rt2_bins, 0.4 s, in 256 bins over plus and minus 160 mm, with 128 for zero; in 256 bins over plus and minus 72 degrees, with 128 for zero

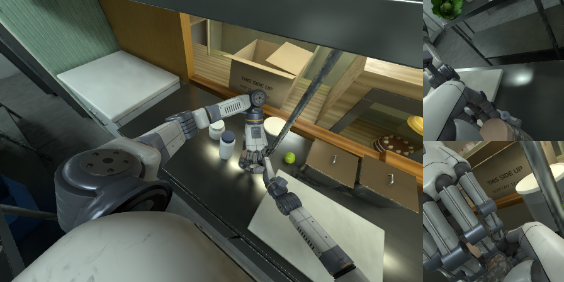R 419 103 105, -8 93 -36, 99 11 6, 46, tips 15 17 124, 20 77 126, 3 78 125, -13 78 122, -28 72 109. L 413 106 152, -2 -1 -100, 74 68 -2, 39, tips 15 -19 124, 21 -72 126, 4 -74 125, -13 -66 121, -28 -68 109. Head 37 54. Camera 98 44 649, 46 35 -81, 61 -80 0

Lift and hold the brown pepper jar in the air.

0 128 128 128 128 128 128 174 128 128 128 128 128 128 128 128 128 128 128 128 128 128 128 128 128 128 128 128 128 113 129 143 129 129 113 129 128 117 129 127 117 129 128 118 128 128 128
